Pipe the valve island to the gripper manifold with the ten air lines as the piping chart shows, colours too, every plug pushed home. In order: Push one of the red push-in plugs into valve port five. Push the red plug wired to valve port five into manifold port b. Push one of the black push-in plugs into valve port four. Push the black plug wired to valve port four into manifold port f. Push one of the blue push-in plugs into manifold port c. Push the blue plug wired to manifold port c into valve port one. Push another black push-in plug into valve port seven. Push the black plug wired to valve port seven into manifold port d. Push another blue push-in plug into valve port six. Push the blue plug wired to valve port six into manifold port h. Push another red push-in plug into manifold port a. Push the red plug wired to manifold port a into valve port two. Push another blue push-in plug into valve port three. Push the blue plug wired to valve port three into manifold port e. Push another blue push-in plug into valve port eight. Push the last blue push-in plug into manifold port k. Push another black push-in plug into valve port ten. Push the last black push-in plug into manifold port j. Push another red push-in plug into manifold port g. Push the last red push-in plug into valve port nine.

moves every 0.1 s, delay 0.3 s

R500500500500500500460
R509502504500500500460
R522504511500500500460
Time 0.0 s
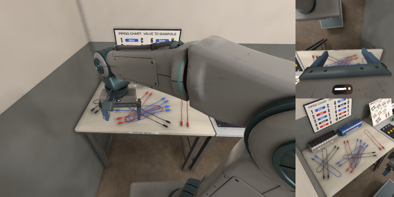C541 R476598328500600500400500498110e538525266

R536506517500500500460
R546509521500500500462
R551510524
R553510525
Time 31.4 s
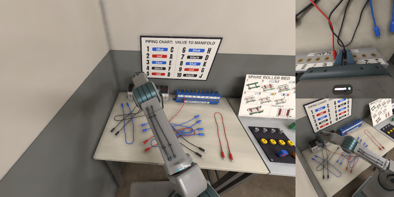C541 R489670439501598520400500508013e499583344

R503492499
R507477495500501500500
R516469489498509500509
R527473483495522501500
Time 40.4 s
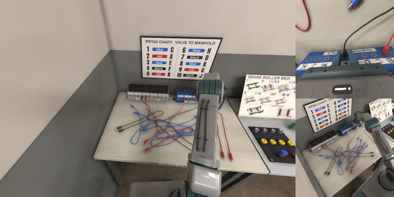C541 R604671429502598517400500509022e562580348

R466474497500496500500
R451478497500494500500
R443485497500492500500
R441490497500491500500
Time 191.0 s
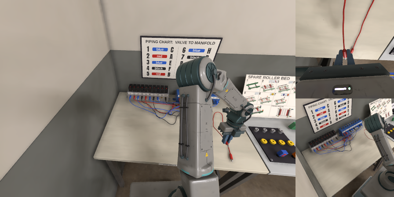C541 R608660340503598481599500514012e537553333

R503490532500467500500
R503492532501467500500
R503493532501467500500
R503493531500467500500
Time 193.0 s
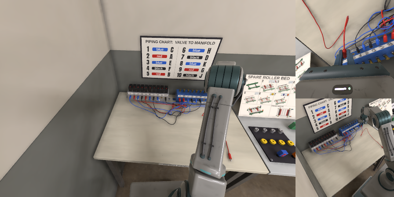C541 R612651413509598518409500543012e560558334

R501533509
R500527503501499500500
R499521501500500500500
R500511500
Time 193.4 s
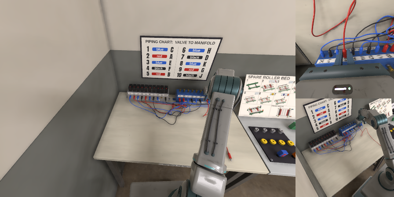C541 R612663423502598519400500509012e569571340

hold
hold
R500501500
hold
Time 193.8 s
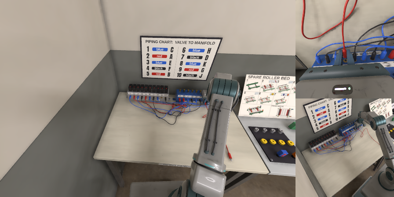C541 R612670424502598520400500508012e571576343

hold
hold
hold
hold
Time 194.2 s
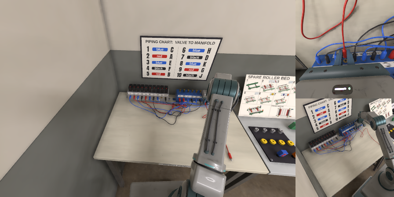C541 R612671424502598520400500509012e571576343

hold
hold
hold
hold
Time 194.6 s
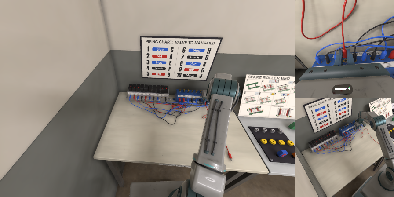C541 R612671424502598520400500509012e571576343

hold
hold
hold
hold
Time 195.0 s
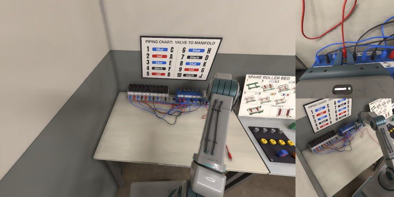C541 R612671424502598520400500509012e571576343

hold
hold
hold
hold
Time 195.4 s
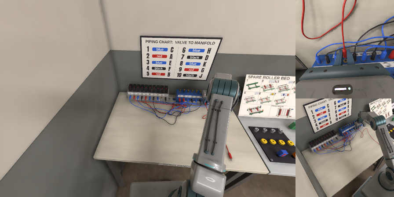C541 R612671424502598520400500509012e571576343

hold
hold
hold
hold
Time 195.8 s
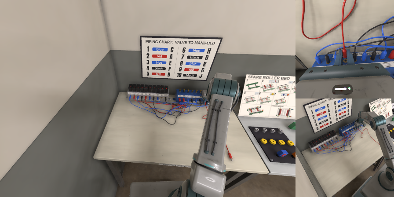C541 R612671424502598520400500509012e571576343

hold
R500500505
R500499510
R501500511
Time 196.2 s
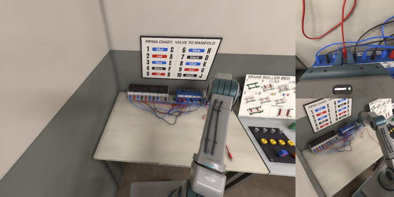C541 R612671424502598520400500509012e571576343

R501500511
R501500511
R501500511
R501501510
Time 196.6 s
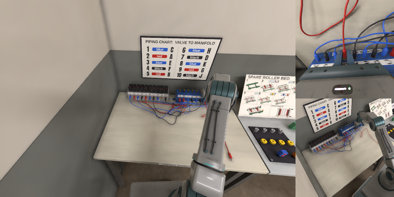C541 R612670427501598519400500509012e571579345

hold
R500500502
R500500498
R500500497
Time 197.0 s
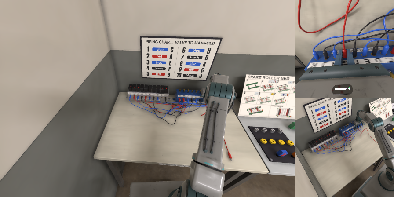C541 R612670430501598518400500508012e571583346

hold
R499500498
hold
R499500498500499500510
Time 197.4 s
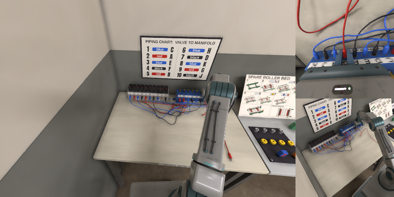C541 R612670429502598520400500509012e571581345

R499500498500499500509
hold
hold
R500498499
R501485496
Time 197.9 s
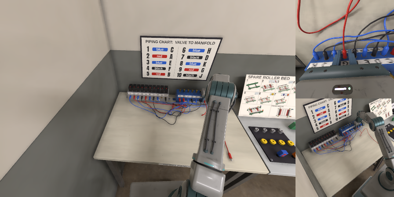C541 R612670429502598520400500508021e571580345

R502471491499503500509
R503462481498513500500
R504462470497524501500
R505466464497530501500
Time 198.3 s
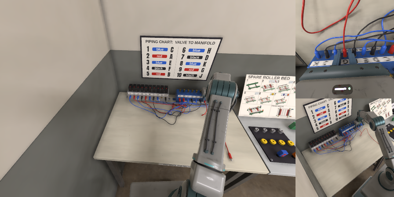C541 R612666427502598520400500509021e571579344

R506472463496532502500
R505477464496533503500
R505481464496533503500
R504483463497532503500
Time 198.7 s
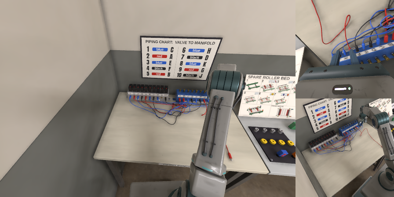C541 R614651414507599515410500543030e565564338

R504484463497532503500
R504484462497532503500
R504485462498532504500
R504486461498532504500
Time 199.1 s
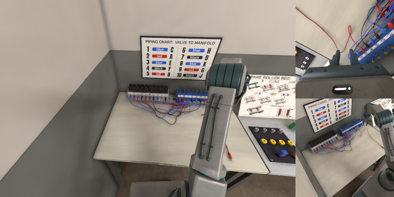C541 R616642398508600506441499581030e559555331

R505486459498531504500e492486485
R504487461499528503500e492486484
R503489464500523503500e495486483
R504491469500515502500
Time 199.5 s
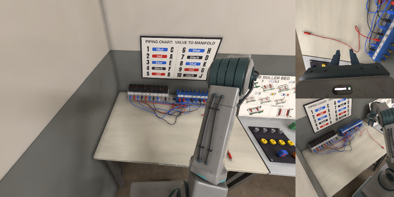C541 R618636381504600501487500599030e556548325

R504493476500508501500
R501496487
R500499496
hold
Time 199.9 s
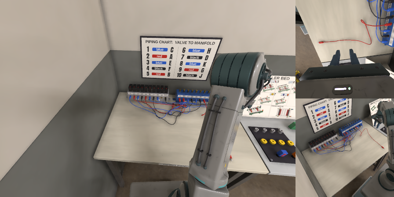C541 R620631367500600500516499599030e553542317

hold
hold
R499510489499511499500
R499521478499523497500
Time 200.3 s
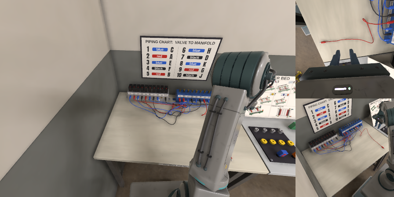C541 R620631365500600500518500598030e553541315

R498525473498529496500
R498523474498532496500
R498523475497534497500
R498522476497534497500
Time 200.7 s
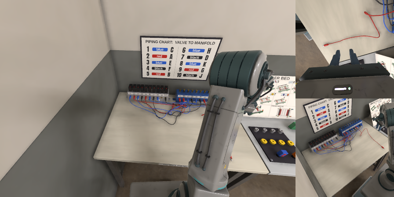C541 R620636358503600499539500592030e552540315

R497521476496533497500
R497520476496533497500
R497521476496534498500
R497522475496534499500
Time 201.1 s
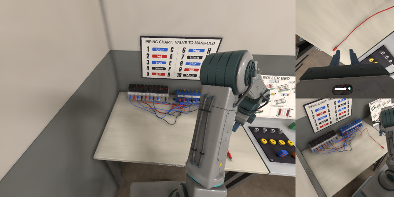C541 R619646348506600493579500561030e548542318

R497523474495533499500
R496524473496530500500
R496522476497521500500
R497517481498512500500
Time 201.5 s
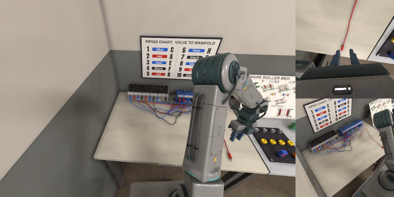C541 R617656337502599484599500514030e546547325

R498509490499505500500
hold
hold
R500500500
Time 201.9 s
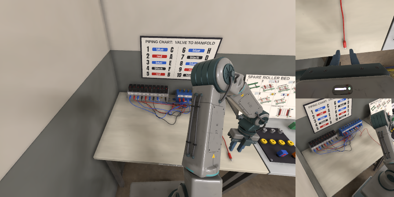C541 R616664327497598480599500486030e548552331

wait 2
R500512500500501500500
R500524500
R501528500500501500500
R500525500
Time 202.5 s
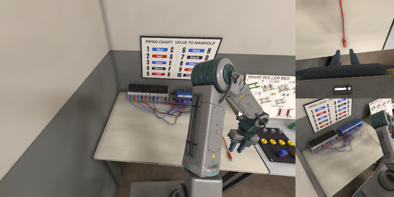C541 R616665327497598480599500486030e549552331

R500520500500501500500
R500514500
R500508500
R500504500
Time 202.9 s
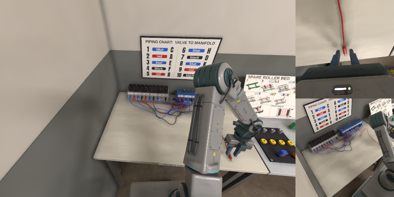C541 R616677327497598480599500485030e553558336

hold
hold
R500501500500500500470
hold
hold
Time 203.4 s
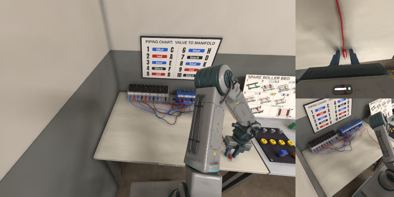C541 R616680327497598480599500484030e555560338

hold
hold
hold
R496486503500496500500
R493471506500491500500
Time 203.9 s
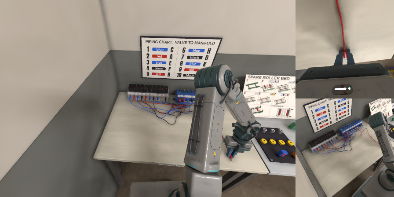C541 R616680327497598480599500484012e555560338

R490466511500478500500
R488471515500466500500
R486477518500461500500
R484482519500460500500
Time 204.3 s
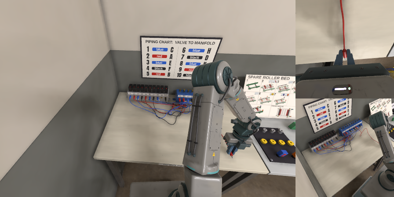C541 R614671329499598480600500494012e551556335

R485486519500460500500
R485488520500460500500
R485490520500460500500
R485491519500460500500
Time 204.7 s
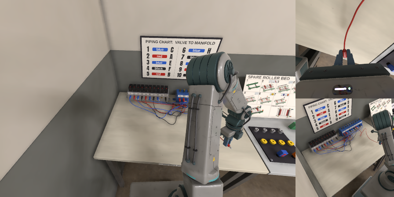C541 R608662337511598483586499551012e541546325

R485492519500460500500
R484493519500460500500
R484494520500461501500
R484494520500461501500
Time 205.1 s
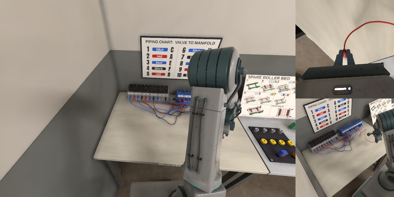C541 R601658345519598492541500591012e538539316

R484494520500460500500
R482495520501460500500
R481495521501460500500
R481495521500460500500
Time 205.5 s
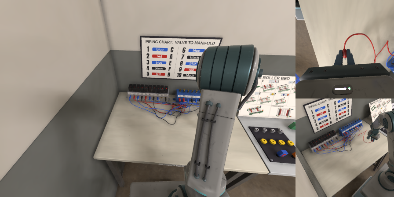C541 R594655354519598503481500598012e540535308

R480495522500460500500
R479495523500460500500
R477495525500460500500
R474495528500461501500
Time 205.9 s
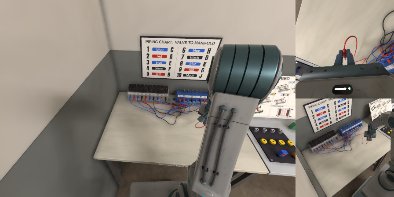C541 R586653364514598514428500570012e543533303

R469496533500471501500
R464495539501483500500
R460496543500492500500
R459497545500498500500
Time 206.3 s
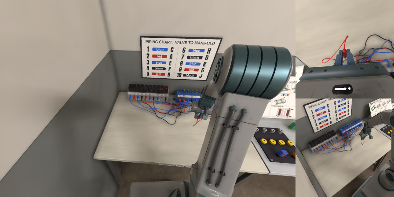C541 R575651375504598519402500519012e547533303

R460498546
R460499546
R460501546
R460503546
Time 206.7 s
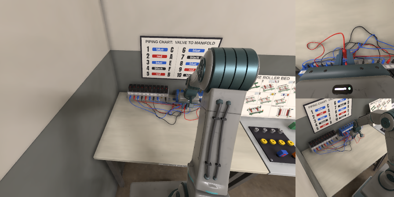C541 R558649394502598520400500508012e543537312

R461505545
R462509544
R469519538
R478528530
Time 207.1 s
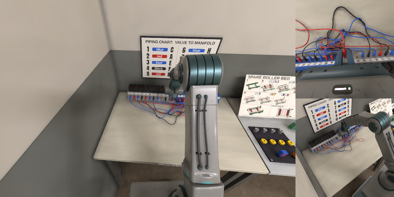C541 R540650414502598519400500509012e535546325

R489532519
R497532509
R500528502
R501521501
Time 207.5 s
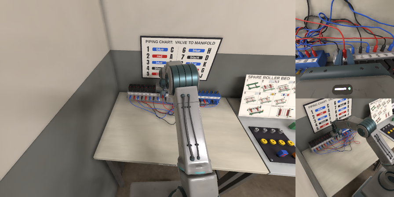C541 R528659430502598519400500509012e528560338

R501511500
hold
hold
hold
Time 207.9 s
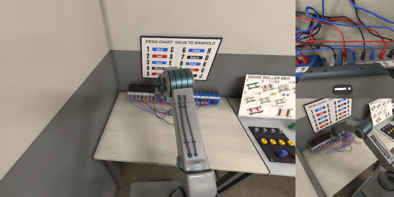C541 R528670431501598520400500509012e528566344

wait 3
R502502501
R502502503
R502501506
R502501509
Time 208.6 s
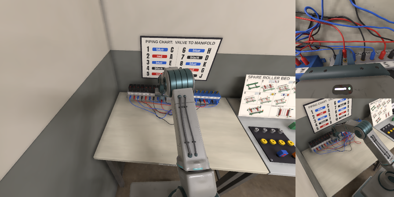C541 R528670431501598520400500509012e528567344

R501501511
R501501512
R502502515
R502502511
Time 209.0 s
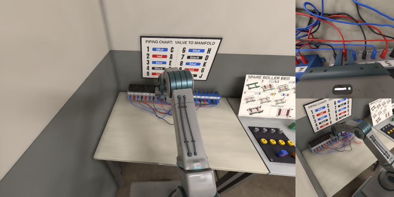C541 R529671433501598519400500508012e528569346

R501502510
R501502507
R501502502
R501502499
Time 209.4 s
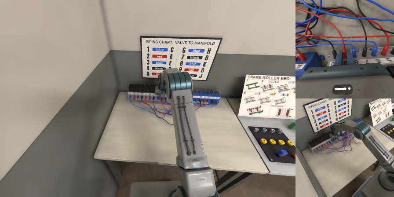C541 R529670437501598519400500508012e529572348

R500502498
hold
hold
R501502498499500500510
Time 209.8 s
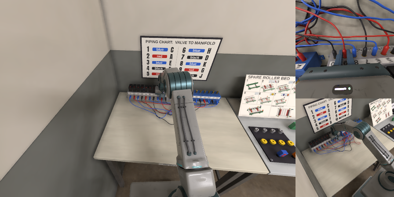C541 R529670436501598520400500508012e529571347

R501502498499500500509
hold
hold
R500490499
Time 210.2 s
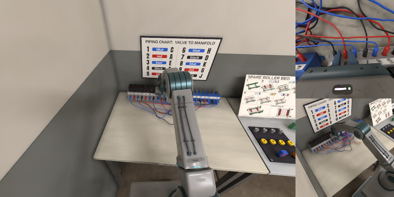C541 R529671436501598520400500508022e528571346

R501475498
R504459496499500500540
R510448494497500500540
R517444494496500500540
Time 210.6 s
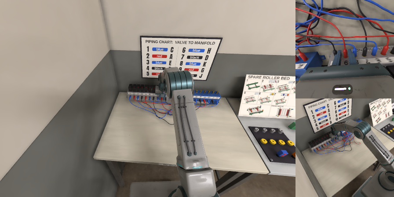C541 R529668435501598520400500508021e529570346

R524447494495500500519
R529455495495500500500
R531464497496500500500
R529473498497500500500
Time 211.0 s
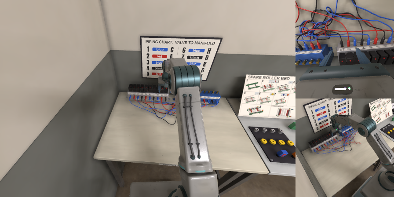C541 R534646433501599516400500508080e531561340

R526482498
R518489499
R508495500
hold
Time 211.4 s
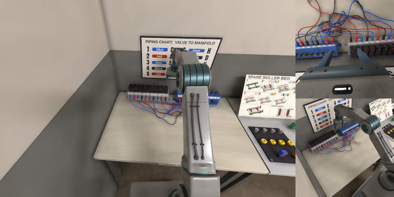C541 R547631432501599510400500508080e537559339

hold
hold
hold
hold
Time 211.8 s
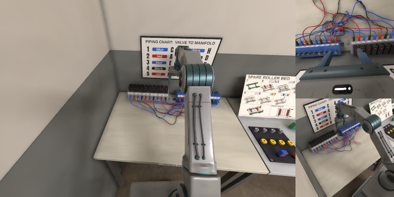C541 R550629431501599510400500508080e540559338

hold
hold
hold
hold
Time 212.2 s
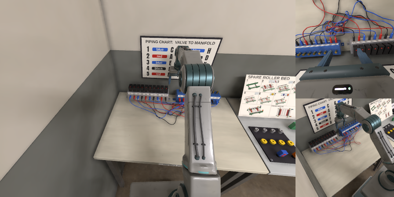C541 R550629431501599510400501508080e540559338

hold
hold
hold
hold
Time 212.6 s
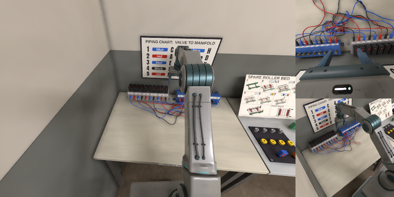C541 R550629431501599510400501508080e540559338

done
